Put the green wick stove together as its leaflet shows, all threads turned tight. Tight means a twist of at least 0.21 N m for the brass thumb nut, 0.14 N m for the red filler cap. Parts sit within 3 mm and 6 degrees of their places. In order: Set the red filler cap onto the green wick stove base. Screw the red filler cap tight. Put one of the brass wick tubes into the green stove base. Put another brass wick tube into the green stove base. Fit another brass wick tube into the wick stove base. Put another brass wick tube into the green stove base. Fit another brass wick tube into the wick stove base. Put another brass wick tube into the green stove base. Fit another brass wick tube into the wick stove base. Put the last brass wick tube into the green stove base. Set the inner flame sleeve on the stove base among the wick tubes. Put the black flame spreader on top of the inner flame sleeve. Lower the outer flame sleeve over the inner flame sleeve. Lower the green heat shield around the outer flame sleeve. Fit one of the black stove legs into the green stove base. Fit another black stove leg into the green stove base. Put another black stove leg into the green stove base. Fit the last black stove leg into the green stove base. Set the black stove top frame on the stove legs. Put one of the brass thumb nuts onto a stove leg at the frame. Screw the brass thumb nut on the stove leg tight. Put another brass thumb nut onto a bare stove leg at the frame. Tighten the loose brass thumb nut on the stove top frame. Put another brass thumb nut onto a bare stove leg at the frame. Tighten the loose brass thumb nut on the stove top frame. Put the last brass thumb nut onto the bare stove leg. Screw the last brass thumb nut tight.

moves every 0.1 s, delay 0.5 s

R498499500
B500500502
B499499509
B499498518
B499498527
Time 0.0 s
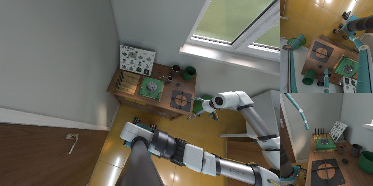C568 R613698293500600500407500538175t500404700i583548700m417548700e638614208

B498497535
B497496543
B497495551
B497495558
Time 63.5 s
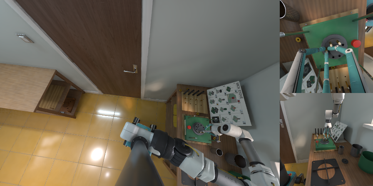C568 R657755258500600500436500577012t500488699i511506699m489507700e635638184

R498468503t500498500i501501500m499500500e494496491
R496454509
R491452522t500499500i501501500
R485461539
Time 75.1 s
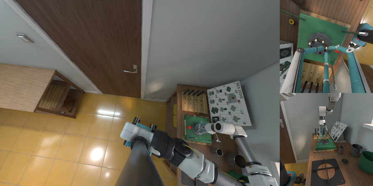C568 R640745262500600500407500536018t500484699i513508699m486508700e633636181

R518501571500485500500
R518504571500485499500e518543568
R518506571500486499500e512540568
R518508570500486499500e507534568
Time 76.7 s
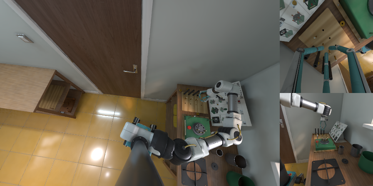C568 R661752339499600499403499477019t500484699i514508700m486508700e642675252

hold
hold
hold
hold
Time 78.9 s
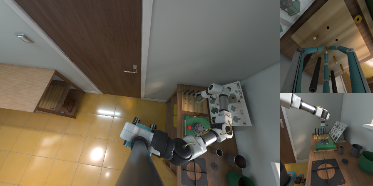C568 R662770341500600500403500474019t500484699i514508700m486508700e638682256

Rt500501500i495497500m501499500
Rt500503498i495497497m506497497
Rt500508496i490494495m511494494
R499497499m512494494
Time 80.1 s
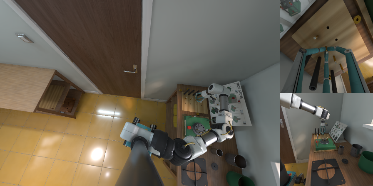C568 R662768341500600500403500474004t500492699i508504699m493504699e639681255

R494463438499509500500
R493470434499509501500
R493477432499510501500
R493482430499510501500
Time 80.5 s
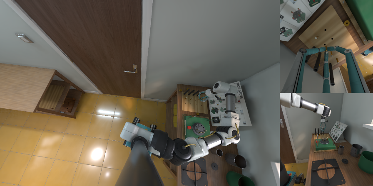C568 R662751336500600500402500478004t500491699i508504699m493504700e643675248

R494486429500510501500
R493489428500510501500
R493492428500510500500i489495496m510493496
R493495428499510500500
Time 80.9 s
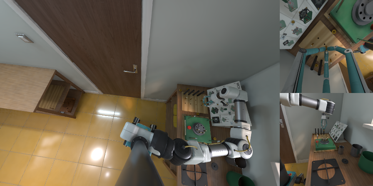C568 R661738319501600500401501488004t500491699i508504699m493504700e646667230

R493497428499510501500
R494502431499510501500
R495516447500508501500
R496531465
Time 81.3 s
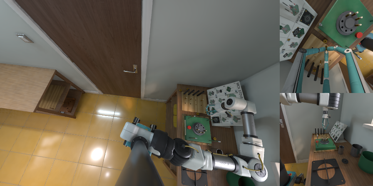C568 R659734294500600500400500500004t500491699i508504699m493504700e644654203

R497536483
R498532493
R499520498
R498510499
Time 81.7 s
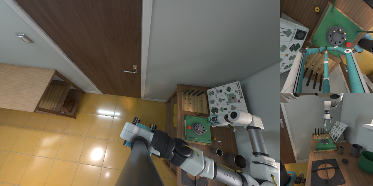C568 R658733274500600500400500510004t500491699i508505699m493504700e638643189

hold
hold
hold
hold
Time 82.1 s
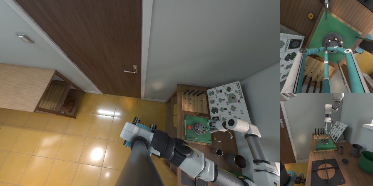C568 R658744265499600500401499514004t500491699i508505699m493504700e636639185

hold
hold
hold
R499498501
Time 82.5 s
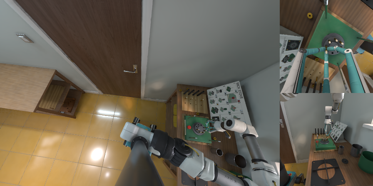C568 R658746265499600500401499514004t500491699i508505699m493504700e636639186

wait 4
R498503499
R497507499
R497510499
R498511500
R498512500
R499513500
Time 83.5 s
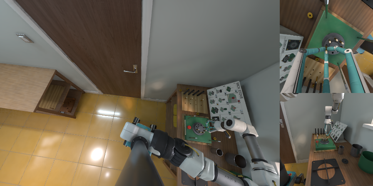C568 R658746266499600500401499514004t500491699i508505699m493504700e636639186

R499514499
R499514499i490494496m511494495
R498510499
R498505500
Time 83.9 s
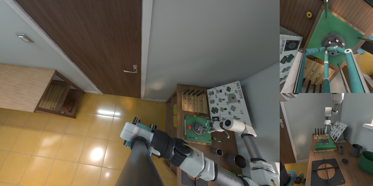C568 R657749266499600500401499514004t500491699i508505699m493504700e637640186

hold
hold
hold
hold
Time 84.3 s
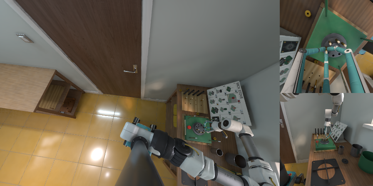C568 R658754265499600500401499514004t500491699i508504699m493504700e638642188

Rt500504499i494497498m506497498
Rt500501500i499500500m501500500
Rt500499500i501500500m499500500
Rt500498500i501501500m499501500
Rt500498500i502501500m498501500
Rt500498500i502501500
Rt500498500i502501500m497502500
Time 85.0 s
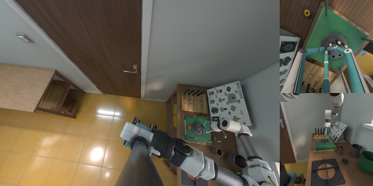C568 R658755266499600500401499514005t500491699i508504699m493504700e638642188

Rt500498500i502501500
hold
Rt500499500
R499494499
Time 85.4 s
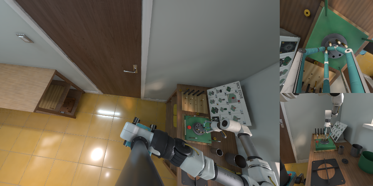C568 R657755266499600500401499514009t500489699i510505700m491505700e638642188

R499484499e497498494
R498470502t500498500i501501499m498501499e496497493
R497455508500498500500
R496451521500496500500i501501500
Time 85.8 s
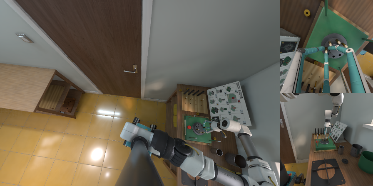C568 R657755266499600500401499514015t500486699i512507700m488507700e638642188

R494459540500493500500
R491474556500491500500
R491487567500489500500
R490495571500489500500
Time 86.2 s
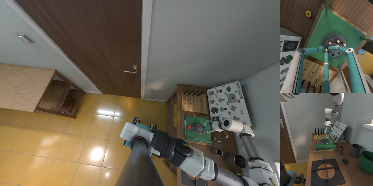C568 R657750266499600500401499514017t500485699i513507699m487507699e637641187

R490500572500489499500
R489502573500489499500
R489504573500489499500
R489506573500489499500e504533569
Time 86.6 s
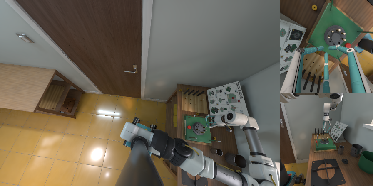C568 R656738279499600500400499506019t500484699i514508699m486508699e639645191

R489510572500489499500e500527570
R489515570500489499500
R490520569500489499500
R490527564501489499500
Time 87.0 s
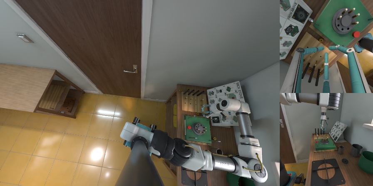C568 R653739301499600500400499494019t500484699i514508699m486508699e645659210

R491535555501490499500
R493539541501492499500
R496536525
R497528512501497500500
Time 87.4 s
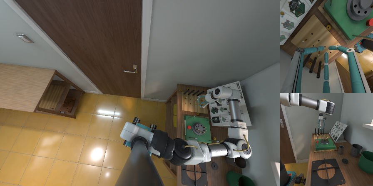C568 R649743327499600499402499480019t500484699i514508699m486508699e645671238

hold
hold
R499501500
hold
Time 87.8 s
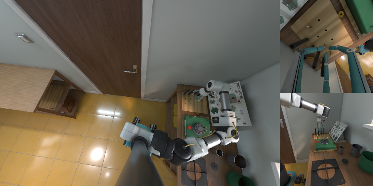C568 R647755342500600499404499471019t500484699i514508699m486508699e641678253

hold
R498506500
R498514500
R498521500
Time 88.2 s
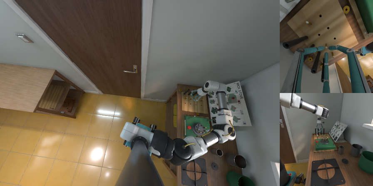C568 R647759343499600500405499470019t500484699i514508699m486508699e640679254

R498523500
R498522499
R499519499
R499513499
hold
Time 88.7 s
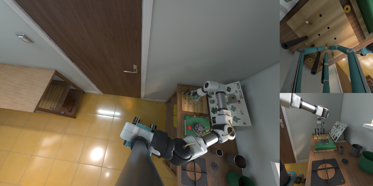C568 R647761343499600500405499470019t500484699i514508699m486508699e640680254

hold
Rt500503500i498499500m502499500
Rt500505500i496498500m503498500
Ri496498500m503498500
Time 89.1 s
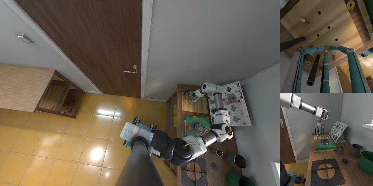C568 R647769343499600500405499470019t500484699i514508699m486508699e638683255

Rt500505500i496497500m503498500
Rt500505500i496497500m503498500
Rt500505500i496497500m503498500
Rt500501500i499499500m500500501
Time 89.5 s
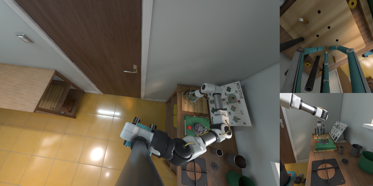C568 R647771343499600500405499470018t500485699i513508699m486508699e638684255

Rt500504498i494497497m505497498
Rt500508496i489494495m511494495
hold
R498497500
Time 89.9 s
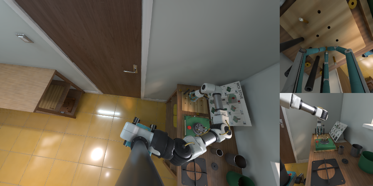C568 R647771343499600500405499470007t500491700i508505700m490506699e638684255

R498488500t500507498i490494496
R498476499
R499460497500498499500
R498447492500496500500
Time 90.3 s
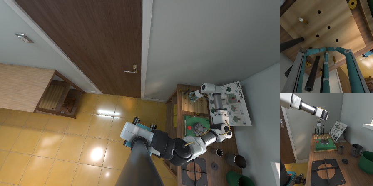C568 R647771343499600500405499470004t500493699i507504699m491505699e638684255

R497440481500493500500
R496440469500491500500
R495446456499489500500
R493454446499487500500
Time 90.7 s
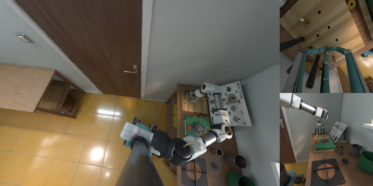C568 R647768343499600500405499470004t500493699i507504699m491505699e638683255

R492463439499486500500
R492471434500486501500
R491477431499486501500
R492482430499486501500
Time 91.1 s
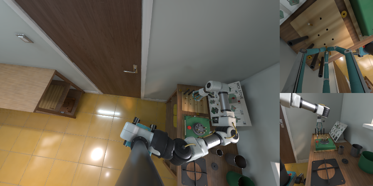C568 R647749337500600500407500463004t500493699i507504699m491505699e644674245

R491486430499485500500
R491490429499485500500
R491492428499485500500
R491494428500485501500
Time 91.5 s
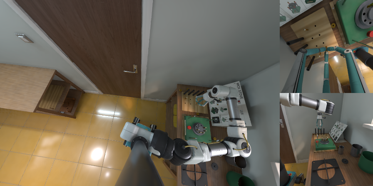C568 R646739321500600500413501451004t500493699i507504699m491505699e646668231

R491497428500486501500
R491502431500486501500e470454439
R493517447499489501500
R495531466
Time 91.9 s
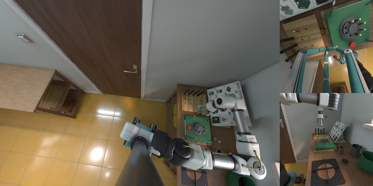C568 R644734299501600500422501437004t500493699i507504699m491505699e645659210

R497537483
R498532493500499500500
R499520497
hold
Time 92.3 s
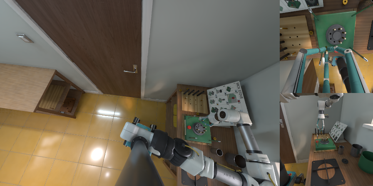C568 R642733276500600500433500426004t500493699i507504699m491505699e638643189

hold
hold
hold
R498503500
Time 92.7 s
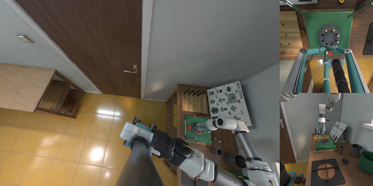C568 R641743268500600499438499422004t500493699i507504699m491505699e636640184

R499507500
R499510500
R499511499
R499512499
